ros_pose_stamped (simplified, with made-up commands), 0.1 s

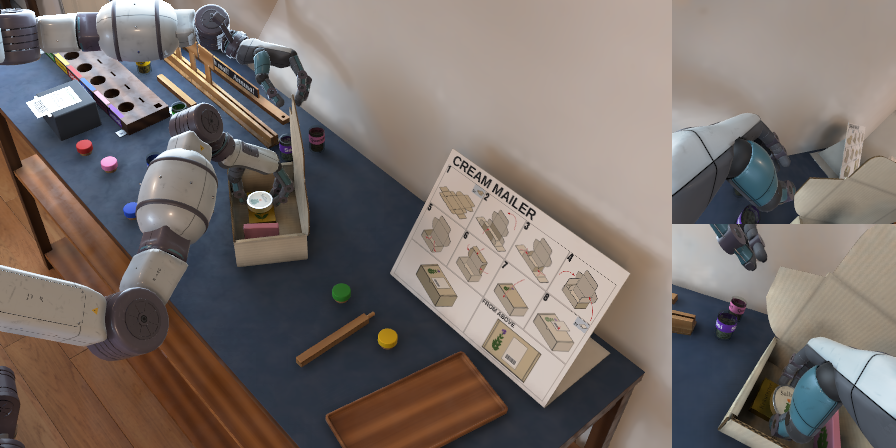R 752 154 46, -1 0 -100, 97 -22 -1, 48, tips 21 22 153, 30 88 154, 5 93 154. L 873 302 180, 0 -88 -47, -100 0 0, 24, tips 21 -36 153, 29 -80 154, 6 -80 154. Base. Camera 454 -1179 1324, 24 66 -71, 94 -34 0
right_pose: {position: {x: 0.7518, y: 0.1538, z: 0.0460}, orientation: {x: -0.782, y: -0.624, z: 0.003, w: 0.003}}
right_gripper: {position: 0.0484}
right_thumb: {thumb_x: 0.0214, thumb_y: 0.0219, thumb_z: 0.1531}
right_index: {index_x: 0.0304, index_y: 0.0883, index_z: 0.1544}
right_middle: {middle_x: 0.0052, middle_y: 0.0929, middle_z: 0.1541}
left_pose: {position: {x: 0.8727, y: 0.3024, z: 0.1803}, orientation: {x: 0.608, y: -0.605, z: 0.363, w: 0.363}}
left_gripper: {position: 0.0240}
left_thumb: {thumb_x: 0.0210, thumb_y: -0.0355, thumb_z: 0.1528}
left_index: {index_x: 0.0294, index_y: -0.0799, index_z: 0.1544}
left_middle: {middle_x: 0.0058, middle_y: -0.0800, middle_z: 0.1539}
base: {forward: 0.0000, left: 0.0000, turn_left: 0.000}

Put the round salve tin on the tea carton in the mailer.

right_pose: {position: {x: 0.7524, y: 0.1526, z: 0.0400}, orientation: {x: -0.781, y: -0.624, z: 0.000, w: 0.004}}
right_gripper: {position: 0.0342}
right_thumb: {thumb_x: 0.0214, thumb_y: 0.0259, thumb_z: 0.1531}
right_index: {index_x: 0.0304, index_y: 0.0863, index_z: 0.1544}
right_middle: {middle_x: 0.0052, middle_y: 0.0919, middle_z: 0.1541}
left_pose: {position: {x: 0.8725, y: 0.3026, z: 0.1804}, orientation: {x: 0.608, y: -0.605, z: 0.363, w: 0.363}}
left_gripper: {position: 0.0244}
left_thumb: {thumb_x: 0.0210, thumb_y: -0.0353, thumb_z: 0.1528}
left_index: {index_x: 0.0294, index_y: -0.0800, index_z: 0.1545}
left_middle: {middle_x: 0.0058, middle_y: -0.0801, middle_z: 0.1539}
